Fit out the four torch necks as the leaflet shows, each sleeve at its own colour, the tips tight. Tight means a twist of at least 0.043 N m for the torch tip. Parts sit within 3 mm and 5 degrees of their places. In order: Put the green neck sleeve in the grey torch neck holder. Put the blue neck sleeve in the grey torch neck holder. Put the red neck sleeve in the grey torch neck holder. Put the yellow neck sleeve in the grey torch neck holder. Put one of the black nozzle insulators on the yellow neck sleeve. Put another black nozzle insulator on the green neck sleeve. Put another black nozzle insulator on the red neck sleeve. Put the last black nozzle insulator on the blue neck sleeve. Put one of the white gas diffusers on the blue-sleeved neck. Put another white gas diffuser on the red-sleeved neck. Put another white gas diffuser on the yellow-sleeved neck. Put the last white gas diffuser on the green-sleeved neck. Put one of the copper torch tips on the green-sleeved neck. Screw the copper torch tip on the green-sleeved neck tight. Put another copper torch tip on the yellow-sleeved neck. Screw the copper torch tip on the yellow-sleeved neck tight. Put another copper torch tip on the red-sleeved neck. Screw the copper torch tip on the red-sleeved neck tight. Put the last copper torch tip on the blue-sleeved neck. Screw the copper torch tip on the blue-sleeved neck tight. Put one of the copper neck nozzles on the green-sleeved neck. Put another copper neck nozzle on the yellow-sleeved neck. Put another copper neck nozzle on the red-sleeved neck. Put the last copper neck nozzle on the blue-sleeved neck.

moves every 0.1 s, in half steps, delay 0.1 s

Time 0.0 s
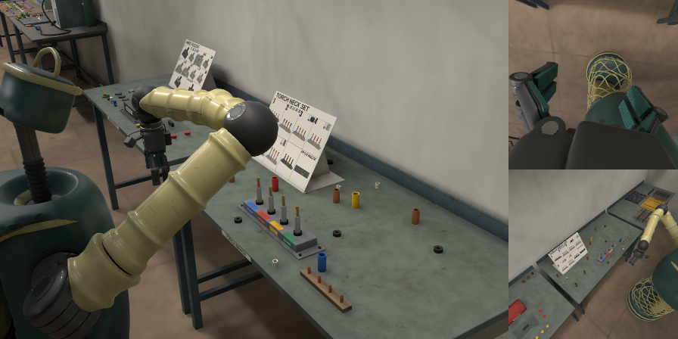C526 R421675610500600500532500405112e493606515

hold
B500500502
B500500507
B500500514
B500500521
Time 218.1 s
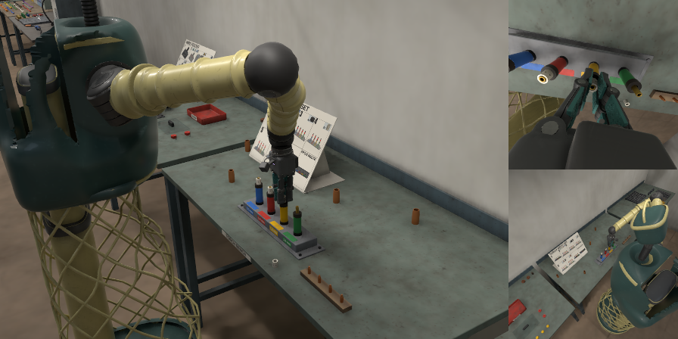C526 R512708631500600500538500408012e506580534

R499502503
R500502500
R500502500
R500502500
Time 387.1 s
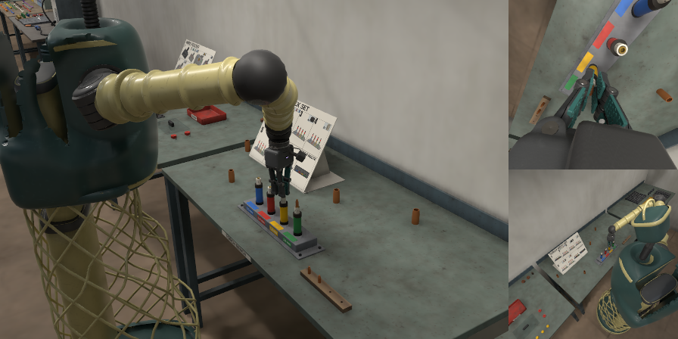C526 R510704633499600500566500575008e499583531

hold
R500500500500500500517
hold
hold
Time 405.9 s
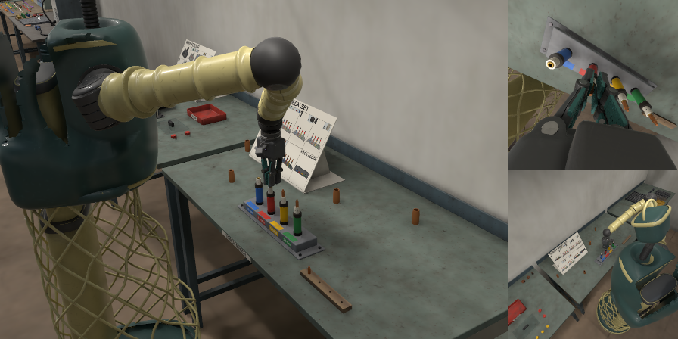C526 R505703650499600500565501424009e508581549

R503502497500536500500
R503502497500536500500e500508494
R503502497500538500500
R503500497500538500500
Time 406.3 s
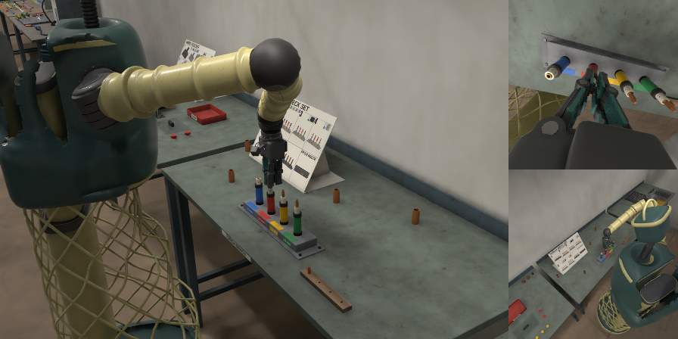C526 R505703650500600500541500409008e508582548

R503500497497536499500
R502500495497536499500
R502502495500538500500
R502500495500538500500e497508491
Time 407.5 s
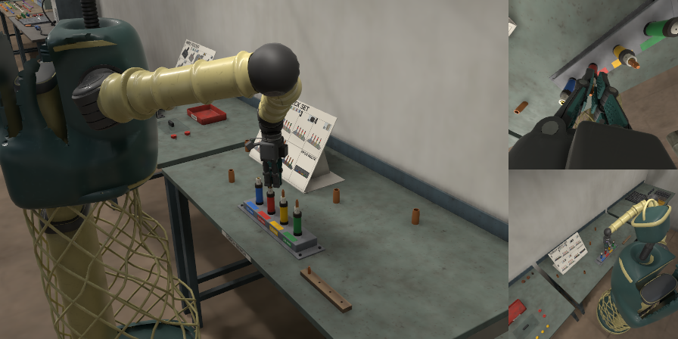C526 R505703648499600500458500409008e507583545

R499500496500536500500
R499500496500536500500
R499500496498538501500
R499500496498538501500
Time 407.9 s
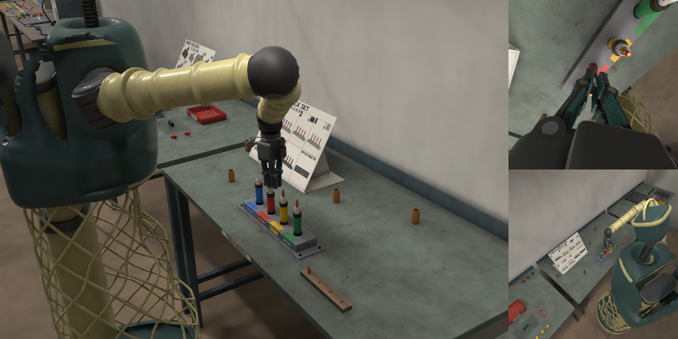C526 R505703647500600500434500425008e506584543

R499502496500536500500
R499502496500536500500
R499502496500538500500e499508496
R497502499497538499500
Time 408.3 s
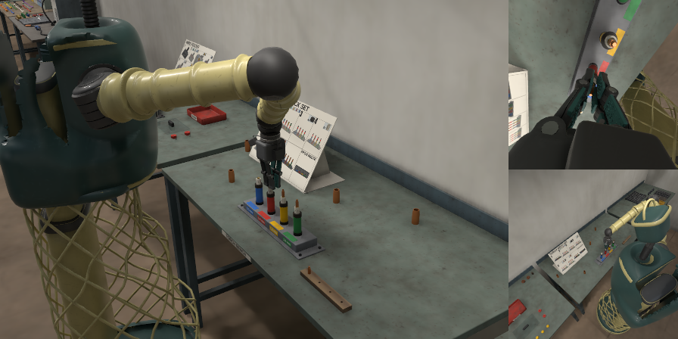C526 R504703646499600500415500447008e506585542

R497502499497538499500
R497502499500536500500
R497500497500536500500
R497500497500538500500e498510494
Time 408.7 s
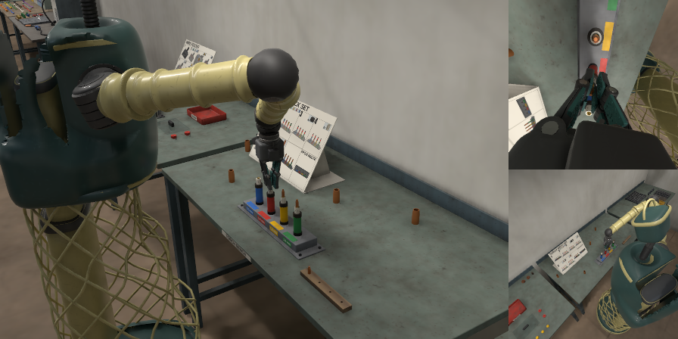C526 R503703646500600500404500473008e506586542

R497500499500538500500
R497500499500536500500
R497500499498536501500
R497502499498538501500
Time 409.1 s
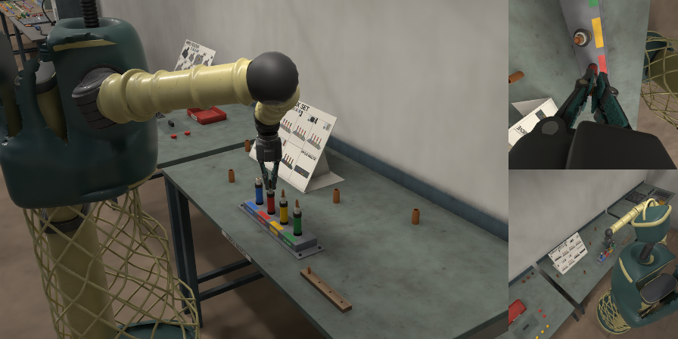C526 R502703646500600500400500501008e506587541

R497502499500538500500
R497502499500536500500
R497502499500536500500e499510498
R498500501498538501500
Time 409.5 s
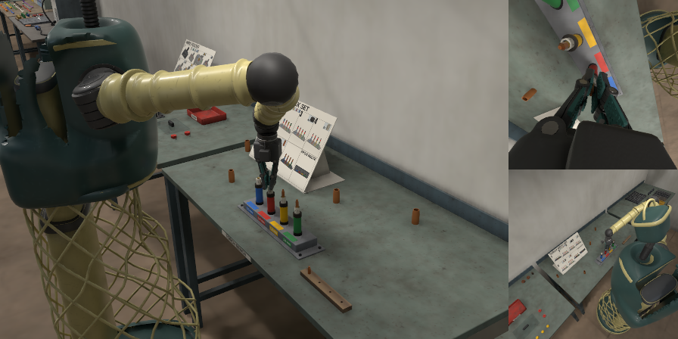C526 R502703646500600500404500529008e506587541

R498500501498538501500
R498502501499538498500
R498502501499534498500
R500500500500520500500
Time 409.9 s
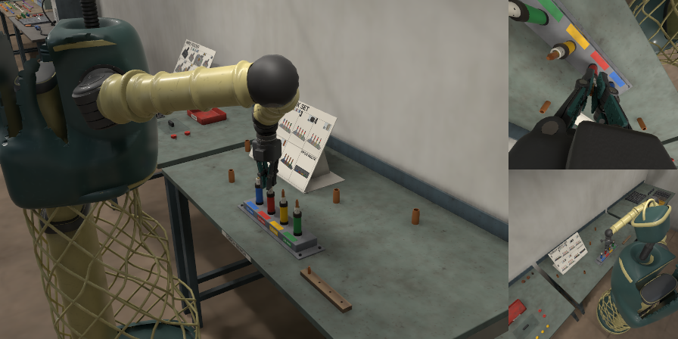C526 R501703647500600500417500555008e506589541

R500500500500508500500
hold
hold
R500502500500508500500
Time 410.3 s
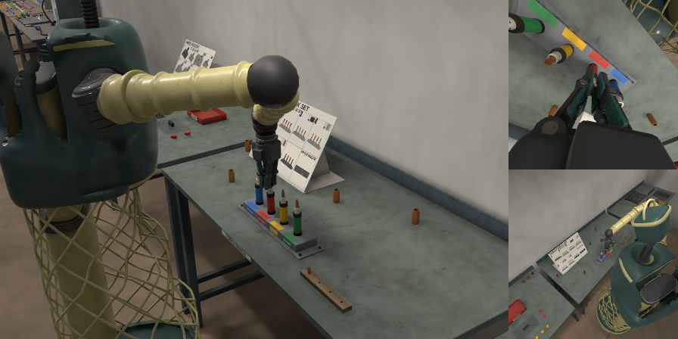C526 R501703647500600500422500563008e506589541

R500502500500516500500e501508497
R498502501500524500500
R499502503500532500500
R499502503498536501500
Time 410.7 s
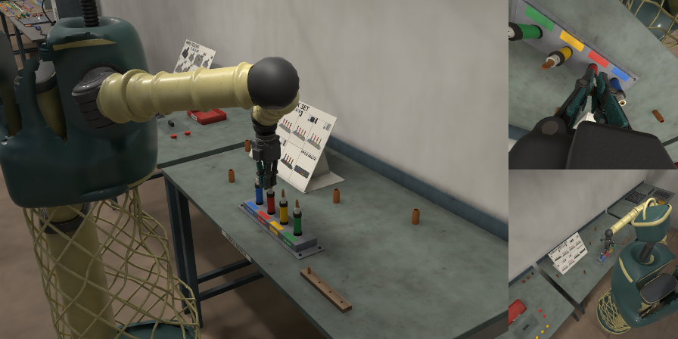C526 R501703647500600500430500571008e506590540

R499502503498536501500
R499502503500536500500
R499502503500536500500
R499502503500536500500e500510500
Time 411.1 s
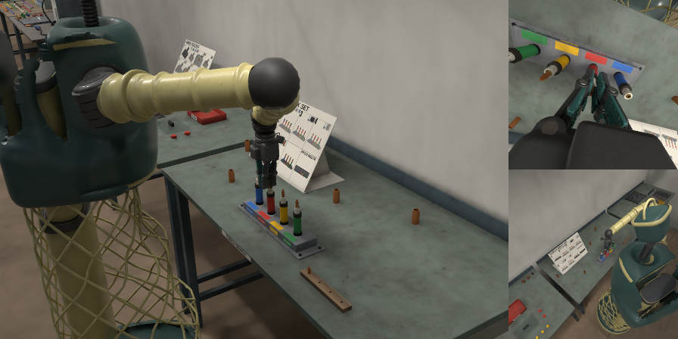C526 R500703648500600500452500588008e507590541

R499502503500536500500
R500500504500536500500
R500500504500536500500
R500500504500536500500
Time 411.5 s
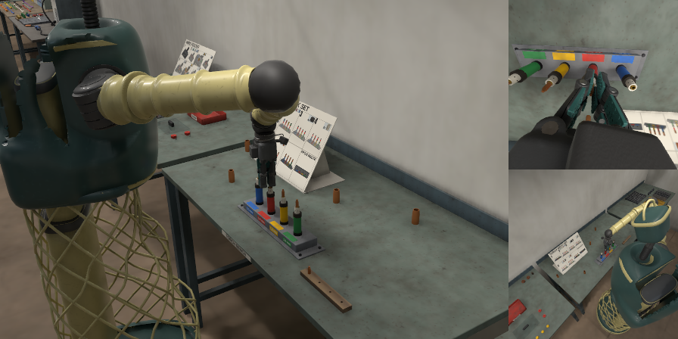C526 R500703648500600500478500597008e507592541

R500500504500536500500
R500500504500536500500e502510499
R501502504500534500500
R501502504500534500500
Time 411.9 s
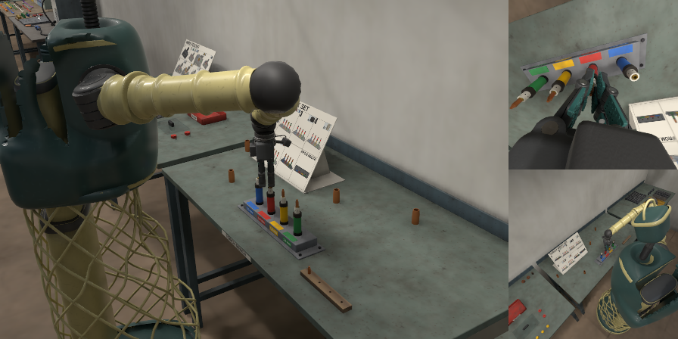C526 R500703649500600500506500600008e507593541

R501502504500536500500
R501502504500536500500
R501502504500536500500
R501500504500534500500
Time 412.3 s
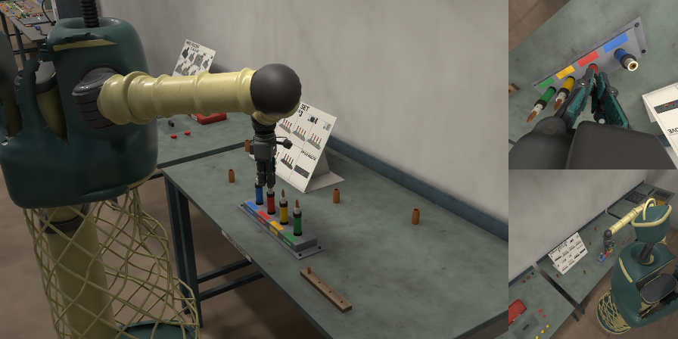C526 R500703650500600500532500595008e508594541

R501500504500534500500e500510500
R503500503500536500500
R503500503500536500500
R503502503500536500500
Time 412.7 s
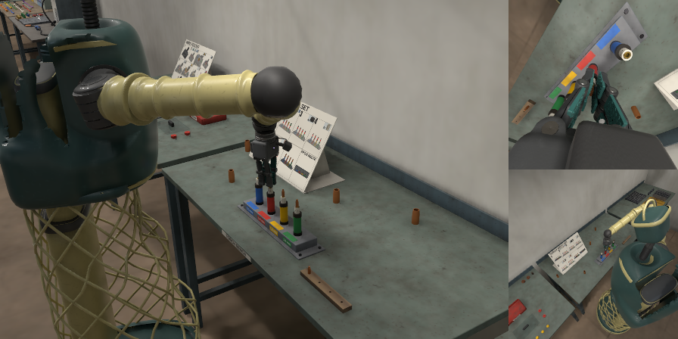C526 R500703650500600500557500582008e508595541

R503502503499534498500
R503502503499534498500
R503502503500534500500
R503502501500528500500
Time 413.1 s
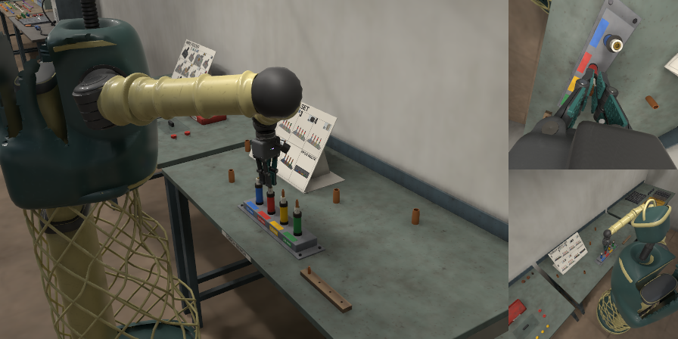C526 R501703651500600500577500564008e508596542

R503502501500520500500e501510497
R501502502500510500500
hold
hold
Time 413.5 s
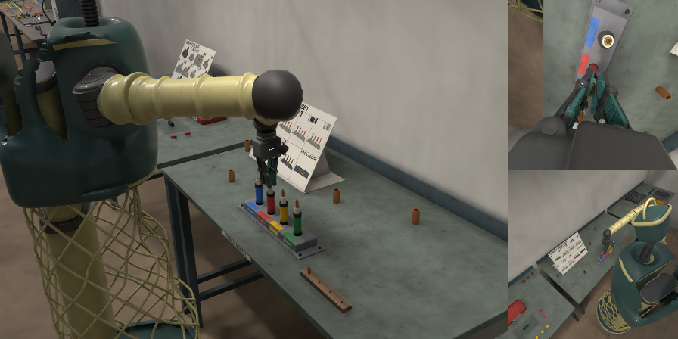C526 R501703651500600500586500551008e508597542

R500502500500500500514
hold
hold
hold
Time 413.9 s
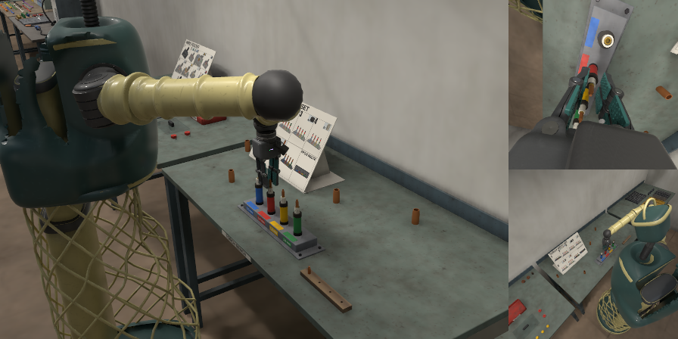C526 R501703651500600500586500550023e508597541

R500498500500496500500
R498498501500484500500
R497500499500466500500
R497500497500446500500
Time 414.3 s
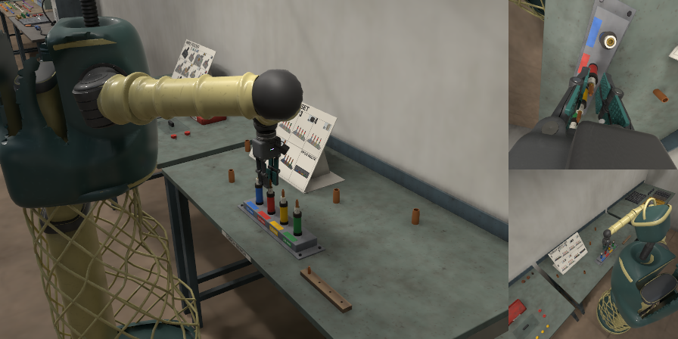C526 R501703651500600500581500558023e508597541

R494498496500430500500e497492499
R493498494500416500500
R495498493500406500500
R497498492500402500500e494488496
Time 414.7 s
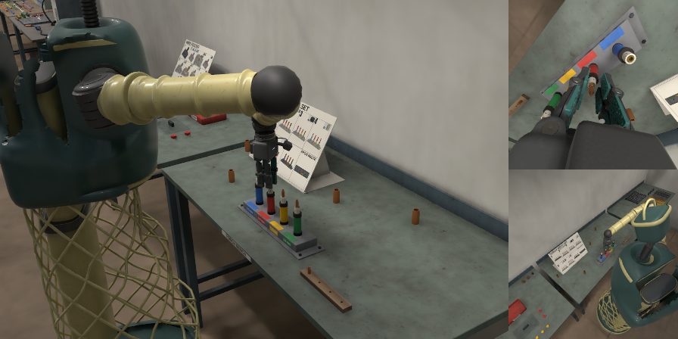C526 R500703650500600500537500593023e508595541

R499500492500400500500
R501498491500402500500
R503498490500404500500
R504500492500404500500e499492496
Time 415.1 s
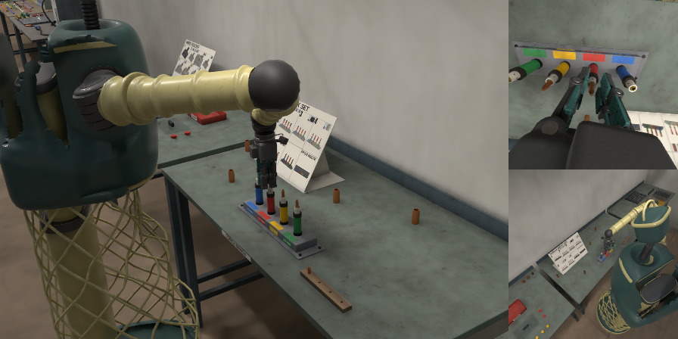C526 R500703648500600500462500593023e507591541

R506500493500404500500
R508500493500406500500
R507500495498406501500e496492501
R508498499500404500500
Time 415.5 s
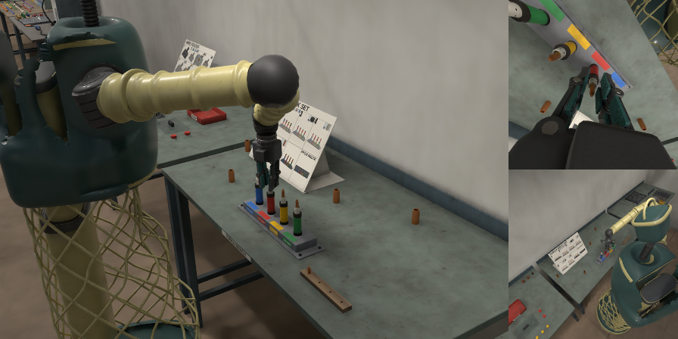C526 R502703646500600500410500544023e506588540

R509498501500404500500
R509498501500404500500
R507502502500402500500e503492508
R508500505500402500500
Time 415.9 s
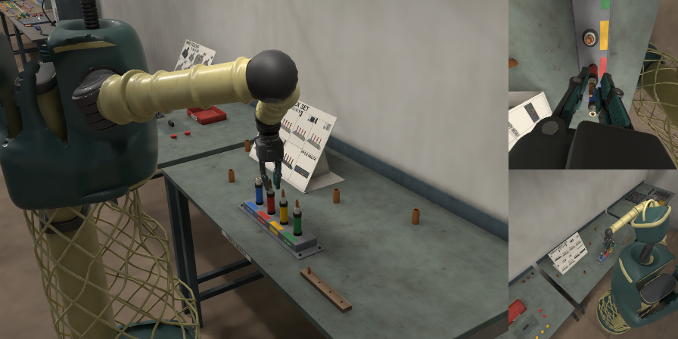C526 R503703646500600500404500471023e506586541

R508500505500402500500e504492511
R507500508500400500500
R505498509500400500500e505494513
R503498509500400500500
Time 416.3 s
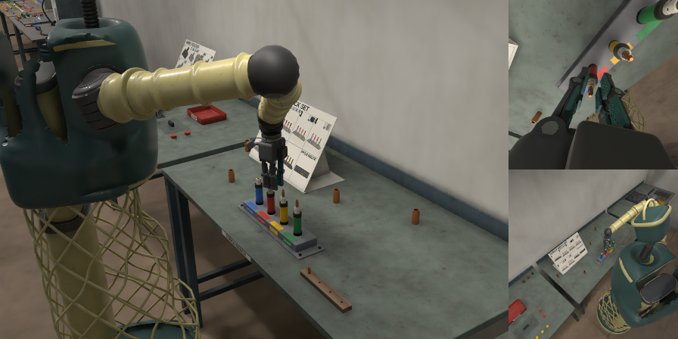C526 R505703647500600500451500413023e507584544

R500500511500400500500
R500500511500400500500e506494515
R498500511500400500500
R495500510500400500500
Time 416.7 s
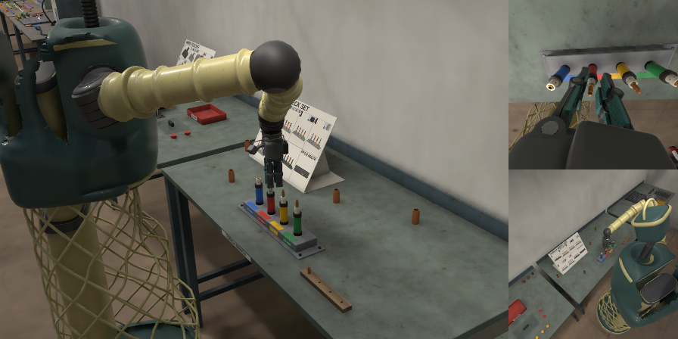C526 R506703649499600500526500403023e508582547

R495500508500406500503e502496510
R494500507500416500500
R493498505500434500495
R497498503500456500500
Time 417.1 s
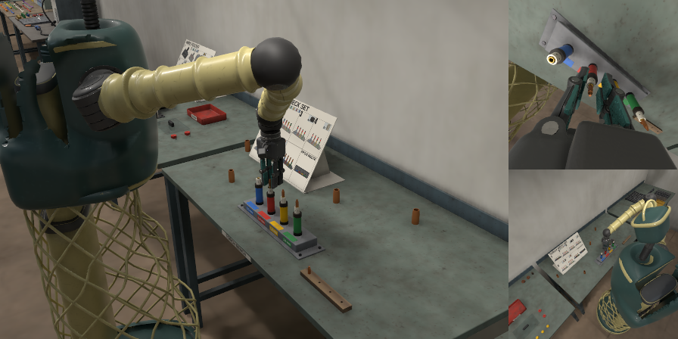C526 R505703651500600500581500441026e508581549

R497500503500474500490
R498500501500484500500
R498498501500490500485
hold
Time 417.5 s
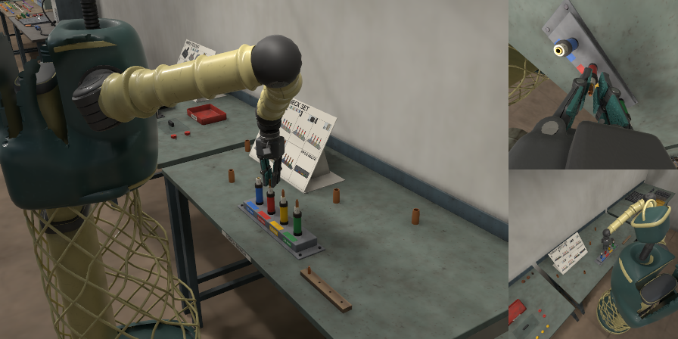C526 R504703651500600500591500458011e508580551

hold
hold
R500498500
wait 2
R502498499500510500500
R502498499500522500500
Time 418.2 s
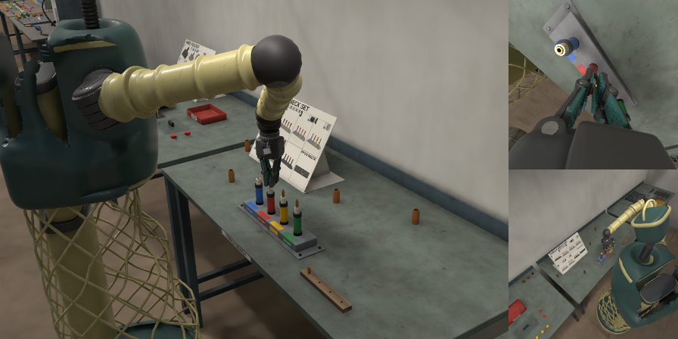C526 R504703651499600500591500458008e508580551

R504498499499532498500
R504498499499542498500e500506494
R505498496500552500500
R505498496500562500500
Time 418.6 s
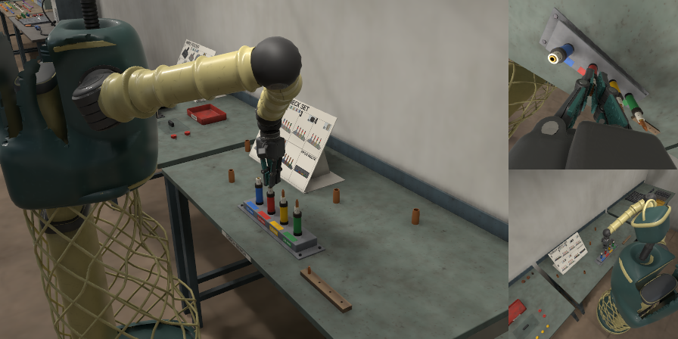C526 R505703651500600500575500434009e508581550

R504498494500566500500
R504498494500564500500
R504498494498564501500e499506492
R504500492498566501500
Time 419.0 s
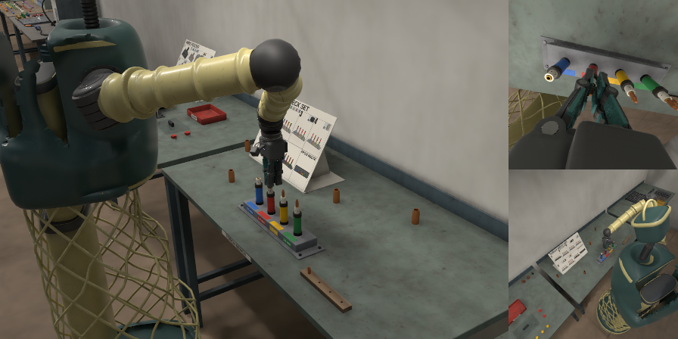C526 R505703650499600500535501406009e508582548

R504498492499566498500
R502498493499566498500
R502498493498566501500e497508491
R502498493498566501500
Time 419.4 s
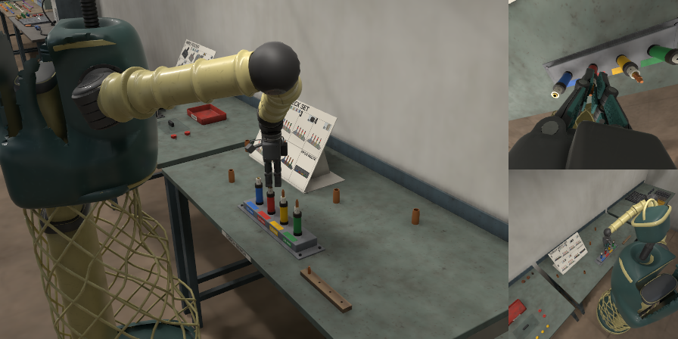C526 R505703648500600500485500401009e507583546

R500498494499566498500
R500498494499566498500
R498500494500564500500
R498500494500564500500e497508491
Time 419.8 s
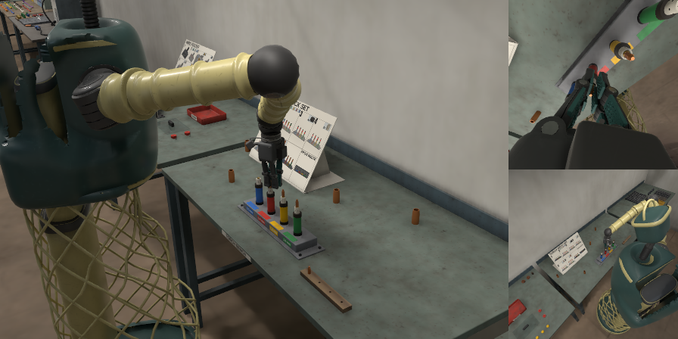C526 R505703647500600500439500421008e507584544

R496498495498566501500
R496498495498566501500
R495498498500566500500e497508492
R495498498499566498500
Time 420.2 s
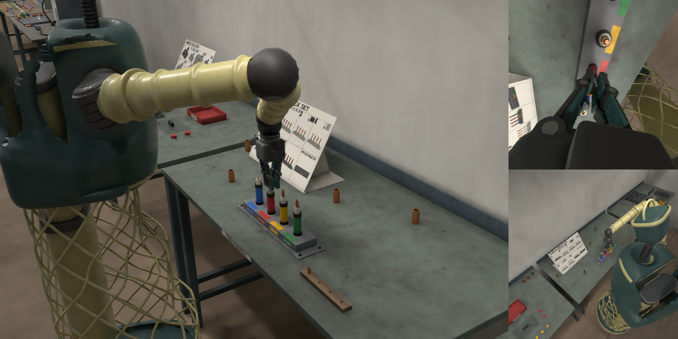C526 R504703646499600500408500460008e506585542

R495498498500566500500
R496500500500566500500e500510494
R494498500498566501500
R494500500500566500500
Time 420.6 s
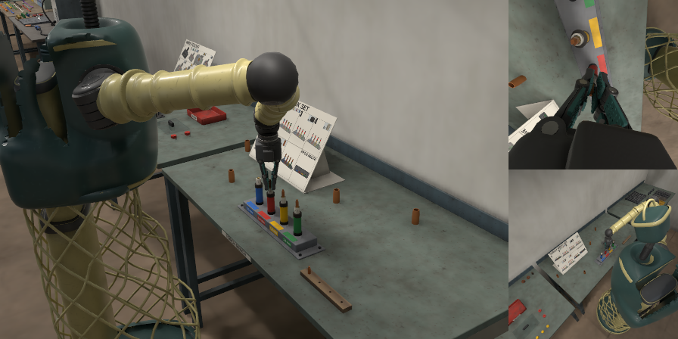C526 R502703646500600500400500510009e506587541

R494500502500564500500
R494500502500564500500e501510497
R495500504500566500500
R495500504500566500500
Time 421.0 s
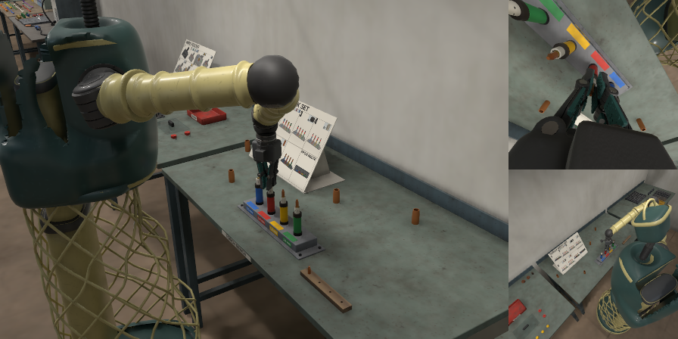C526 R501703647500600500417500556008e506589541

R497500503500566500500
R498498505500566500500e499512498
R498498505500566500500
R498498505500564500500
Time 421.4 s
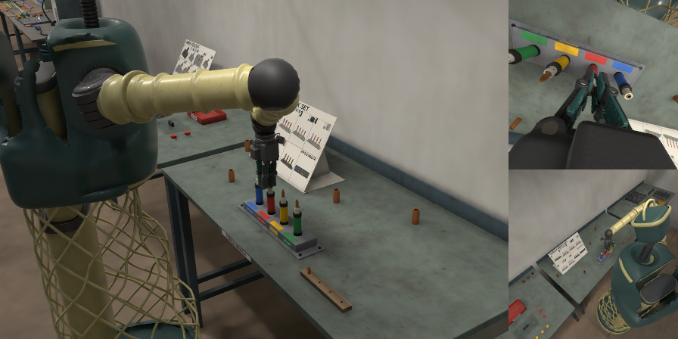C526 R500703648500600500455500590008e507591541

R498498507500564500500
R500500506500566500500e503512501
R500500506500566500500
R502500506500566500500
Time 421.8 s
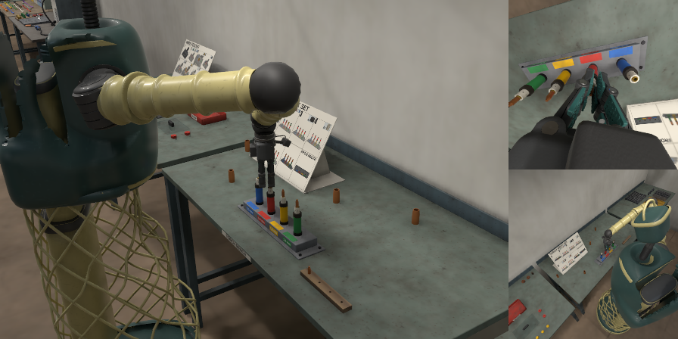C526 R500703649500600500504500600008e507593541

R502500506500566500500
R502500506499564498500e502512499
R504500505499564498500
R504498505500564500500
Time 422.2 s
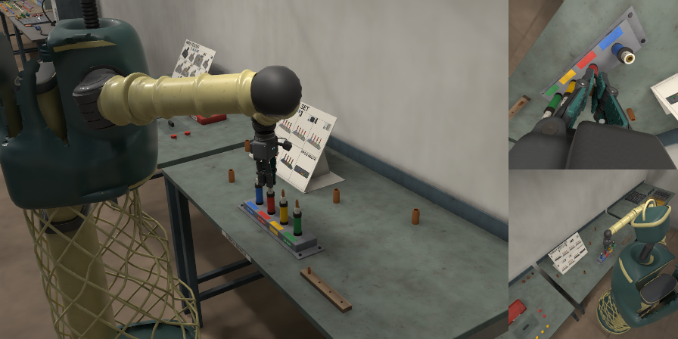C526 R500703650500600500552500585008e508595541

R506498504500556500500
R503498503500546500500
R503498503500536500500
R503498501499526498500
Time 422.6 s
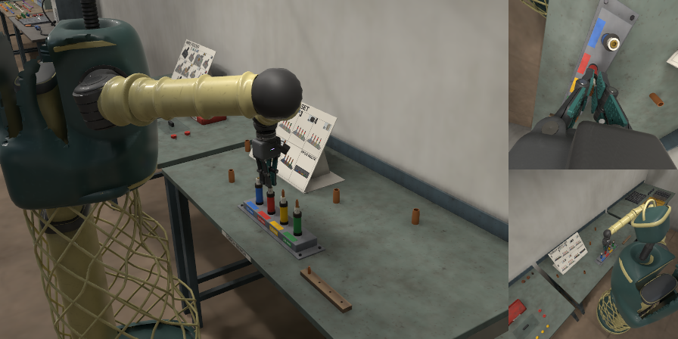C526 R501703651500600500581500558008e508596542

R503498501499514498500
hold
hold
R500498500500498500514
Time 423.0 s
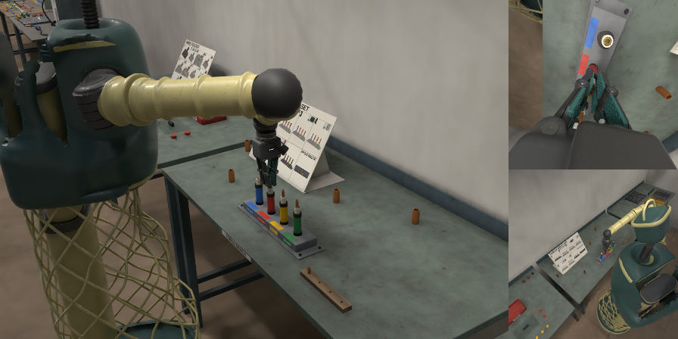C526 R501703651500600500587500550008e508596542

Re499506498
R500500500
hold
R500500500500498500500
